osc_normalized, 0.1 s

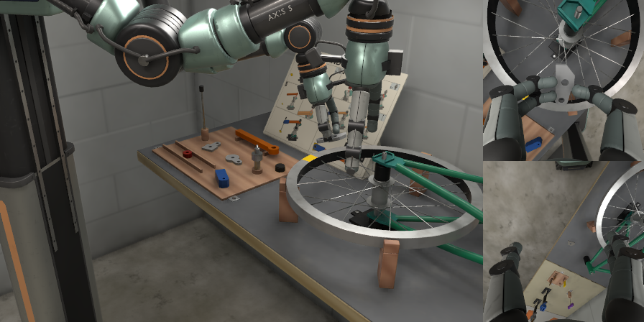R 620 -136 1159, 0 0 -100, 0 100 0, 126, tips 0 -75 146, 12 74 147, -12 74 147. L 526 228 1001, 31 -5 -95, 7 -99 8, 20, tips 0 20 130, 12 -16 131, -12 -17 131. Base. Camera 681 -831 1461, -29 85 -44, 95 32 -2

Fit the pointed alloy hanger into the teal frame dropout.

[0.000, 0.000, 0.000, 0.000, 0.000, 0.000, -1.00, 0.000, 0.000, 0.000, 0.000, 0.000, 0.000, 0.000, 0.000, 0.000, 0.102, -0.045, 0.017, -0.030, 0.109, 0.253, 0.91, 0.000, 0.000, 0.000, 0.000, 0.000, 0.000, 0.000, 0.000, 0.000, 0.000, 0.000, 0.000]
